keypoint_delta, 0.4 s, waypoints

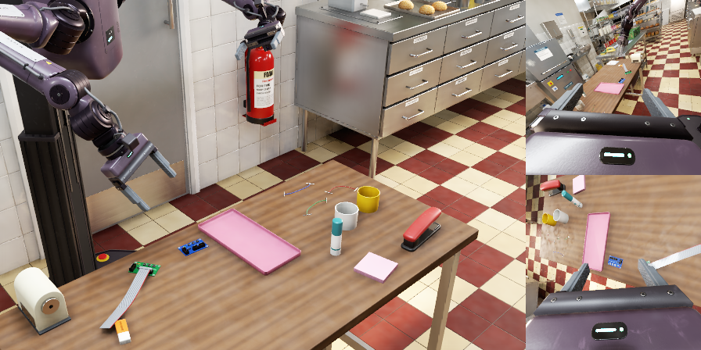R -234 692 1138, 57 82 5, -50 39 -77, 90. L -21 570 1725, -26 18 -95, -87 38 31, 110. Camera 900, 0 50 87, 100 0 0

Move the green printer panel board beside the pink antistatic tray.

R500539488500519461435520530 L501501500499500499499499499
